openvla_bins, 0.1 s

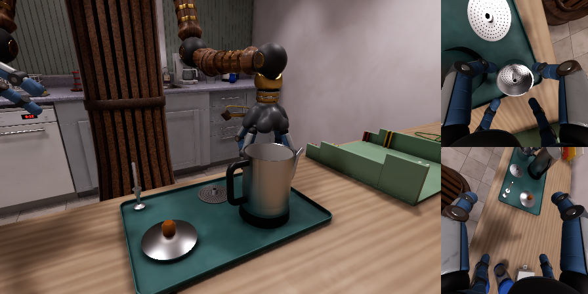R -388 -33 395, 61 68 40, 9 45 -89, 195, tips 0 -110 179, 109 0 179, 0 109 179, -109 0 179. L 123 47 682, -1 93 36, -73 -25 64, 107, tips 0 64 179, 63 0 179, 0 -63 179, -63 0 179. Camera 363, 0 -93 -36

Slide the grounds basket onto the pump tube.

128 128 128 128 128 128 255 128 128 128 128 128 128 128 128 128 128 128 128 128 134 130 128 128 128 141 128 128 128 128 128 128 128 128 128 128 128 128
